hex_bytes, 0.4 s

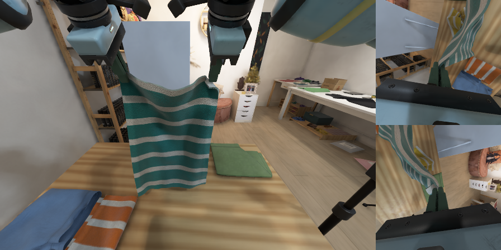R 65 42 341, 0 82 58, 0 -58 82, 2. L -162 43 339, -2 82 57, -1 57 -82, 3. Base. Head 0 29. Camera 815, 0 48 88, 100 0 0

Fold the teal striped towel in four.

800800800800800800FFF800800800800800800FF6800800800800800
